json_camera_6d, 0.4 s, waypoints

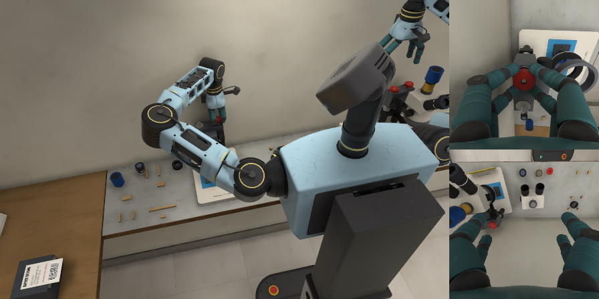R 529 -277 1000, 8 68 73, -98 19 -7, 101, tips 18 -59 131, 19 59 131, -19 59 131, -19 -59 131. L -27 -117 1207, 7 64 76, 21 74 -64, 12, tips 19 14 131, 19 -14 131, -19 -14 132, -19 15 131. Base. Camera 1875, -8 -68 -73
{"right": {"position": [0.529, -0.277, 1.000], "rotation": [0.187, 0.708, -0.681, -0.979, 0.189, -0.072], "gripper": 0.101, "thumb": [0.018, -0.059, 0.131], "index": [0.019, 0.059, 0.131], "middle": [-0.019, 0.059, 0.131], "ring": [-0.019, -0.059, 0.131]}, "left": {"position": [-0.027, -0.117, 1.207], "rotation": [0.975, -0.206, 0.087, 0.213, 0.738, -0.640], "gripper": 0.012, "thumb": [0.019, 0.014, 0.131], "index": [0.019, -0.014, 0.131], "middle": [-0.019, -0.014, 0.132], "ring": [-0.019, 0.015, 0.131]}, "base": [0.000, 0.000, 0.000]}

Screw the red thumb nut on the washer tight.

{"right": {"position": [0.529, -0.277, 1.000], "rotation": [0.187, 0.708, -0.681, -0.979, 0.188, -0.073], "gripper": 0.102, "thumb": [0.018, -0.060, 0.131], "index": [0.019, 0.058, 0.131], "middle": [-0.019, 0.059, 0.131], "ring": [-0.019, -0.059, 0.132]}, "left": {"position": [-0.028, -0.117, 1.207], "rotation": [0.895, -0.376, 0.241, 0.442, 0.669, -0.598], "gripper": 0.000, "thumb": [0.019, -0.009, 0.119], "index": [0.019, 0.019, 0.111], "middle": [-0.019, 0.020, 0.111], "ring": [-0.019, -0.019, 0.111]}, "base": [0.000, 0.000, 0.000]}
